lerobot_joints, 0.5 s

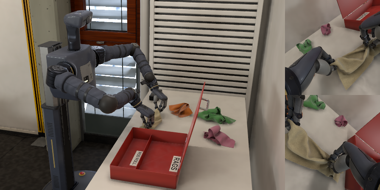R joints 76 14 -102 106 -146 81 -80, 483 48 844, 2 4 -100, 100 5 2, 0, tips 17 32 123, 21 46 124, 7 45 125, -12 57 120, -28 49 109. L joints 83 68 -109 117 49 -32 61, 495 217 862, -2 -26 -97, -97 24 -5, 0, tips 15 -37 124, 21 -51 126, 2 -47 125, -12 -46 122, -27 -49 109. Torso joints 680. Base. Camera 1031 -1624 1747, -31 87 -38, 94 33 0
{"right_j1.pos": 76.3, "right_j2.pos": 13.7, "right_j3.pos": -102.0, "right_j4.pos": 106.1, "right_j5.pos": -146.0, "right_j6.pos": 81.4, "right_j7.pos": -80.1, "right_grip.pos": 0, "right_thumb_x.pos": 16.6, "right_thumb_y.pos": 31.5, "right_thumb_z.pos": 123.0, "right_index_x.pos": 20.5, "right_index_y.pos": 46.0, "right_index_z.pos": 124.1, "right_middle_x.pos": 7.3, "right_middle_y.pos": 45.3, "right_middle_z.pos": 124.5, "right_ring_x.pos": -12.4, "right_ring_y.pos": 56.6, "right_ring_z.pos": 120.4, "right_little_x.pos": -27.9, "right_little_y.pos": 48.8, "right_little_z.pos": 109.4, "left_j1.pos": 83.1, "left_j2.pos": 68.0, "left_j3.pos": -108.6, "left_j4.pos": 117.3, "left_j5.pos": 49.1, "left_j6.pos": -31.8, "left_j7.pos": 60.9, "left_grip.pos": 0, "left_thumb_x.pos": 15.3, "left_thumb_y.pos": -36.8, "left_thumb_z.pos": 124.4, "left_index_x.pos": 20.8, "left_index_y.pos": -51.2, "left_index_z.pos": 125.8, "left_middle_x.pos": 2.3, "left_middle_y.pos": -46.9, "left_middle_z.pos": 125.3, "left_ring_x.pos": -12.3, "left_ring_y.pos": -46.3, "left_ring_z.pos": 122.0, "left_little_x.pos": -27.4, "left_little_y.pos": -48.7, "left_little_z.pos": 109.0, "t1.pos": 679.6, "forward.pos": 0.0, "left.pos": 0.0, "turn_left.pos": 0.0}

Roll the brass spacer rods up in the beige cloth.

{"right_j1.pos": 76.9, "right_j2.pos": 13.9, "right_j3.pos": -101.6, "right_j4.pos": 106.8, "right_j5.pos": -145.3, "right_j6.pos": 82.0, "right_j7.pos": -80.2, "right_grip.pos": 0, "right_thumb_x.pos": 19.5, "right_thumb_y.pos": 64.6, "right_thumb_z.pos": 108.0, "right_index_x.pos": 18.6, "right_index_y.pos": 27.2, "right_index_z.pos": 114.2, "right_middle_x.pos": 5.3, "right_middle_y.pos": 36.3, "right_middle_z.pos": 119.5, "right_ring_x.pos": -12.4, "right_ring_y.pos": 52.8, "right_ring_z.pos": 119.3, "right_little_x.pos": -27.8, "right_little_y.pos": 48.8, "right_little_z.pos": 109.4, "left_j1.pos": 83.8, "left_j2.pos": 68.1, "left_j3.pos": -108.3, "left_j4.pos": 117.8, "left_j5.pos": 50.0, "left_j6.pos": -32.5, "left_j7.pos": 60.6, "left_grip.pos": 0, "left_thumb_x.pos": 18.4, "left_thumb_y.pos": -65.2, "left_thumb_z.pos": 111.7, "left_index_x.pos": 19.5, "left_index_y.pos": -33.3, "left_index_z.pos": 117.8, "left_middle_x.pos": 5.2, "left_middle_y.pos": -39.3, "left_middle_z.pos": 120.4, "left_ring_x.pos": -12.4, "left_ring_y.pos": -46.4, "left_ring_z.pos": 122.1, "left_little_x.pos": -27.0, "left_little_y.pos": -49.4, "left_little_z.pos": 108.7, "t1.pos": 679.7, "forward.pos": 0.0, "left.pos": 0.0, "turn_left.pos": 0.0}
